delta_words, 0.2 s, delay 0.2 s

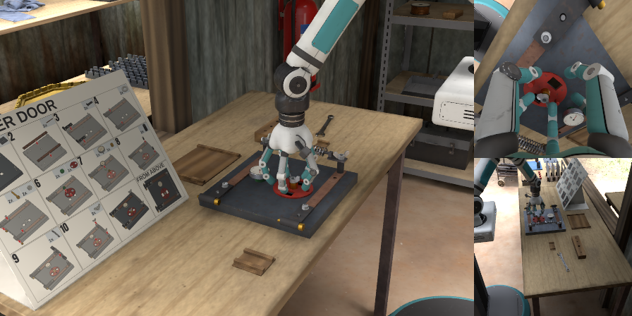R 110 634 1161, -1 100 1, -75 -1 66, 65, tips 0 -43 147, 41 -13 146, 25 35 147, -21 28 145, -41 -13 147. Base. Camera 704, -1 44 90, 100 3 0

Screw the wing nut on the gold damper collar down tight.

R right 33 down 1 away 7 tipaway 0 open 7t500500500i500500500m500500500r496512503l500500500 B500500500
